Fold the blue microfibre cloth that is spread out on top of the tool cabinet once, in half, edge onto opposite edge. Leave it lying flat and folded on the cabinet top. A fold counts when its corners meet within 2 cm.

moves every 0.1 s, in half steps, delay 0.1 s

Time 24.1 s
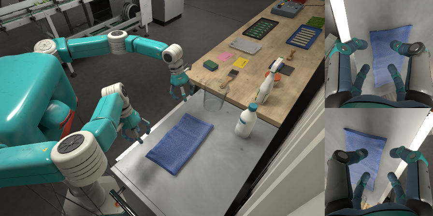C547 R467666369530594484474524593054t500466623i534500623m500533623r467500623e447598307 L517666426526594478596476512056t500534623i535500623m500465623r466500624e440620473

hold
hold
hold
hold
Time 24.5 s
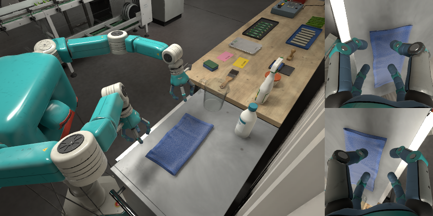C547 R467666369530594484474524593054t500466623i534500623m500533623r467500623e447598307 L517666426526594478596476512056t500534623i535500623m500465623r466500624e440620473

hold
hold
hold
hold
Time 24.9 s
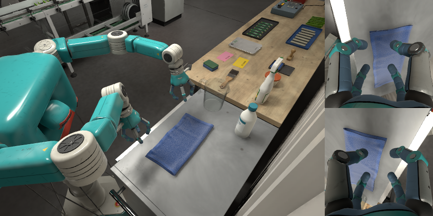C547 R467666369530594484474524593054t500466623i534500623m500533623r467500623e447598307 L517666426526594478596476512056t500534623i535500623m500465623r466500624e440620473

done
